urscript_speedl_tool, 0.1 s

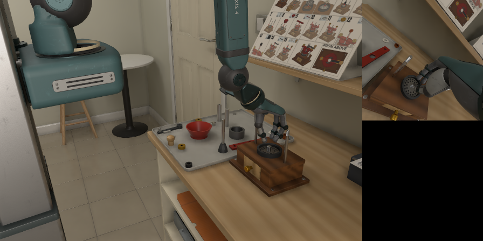R 240 403 776, 6 100 1, 96 -6 26, 14, tips 15 32 124, 24 60 126, 6 61 125. Base. Camera 525, -2 40 92, 100 4 0

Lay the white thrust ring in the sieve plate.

speedl(in_tool([0.000, 0.002, -0.042, 0.00, 0.00, 0.00]), a=5)
rq_move(217)
set_thumb([0.000, 0.000, 0.000])
set_index([0.000, 0.000, 0.000])
set_middle([0.000, 0.000, 0.000])
set_base([0.000, 0.000, 0.00])
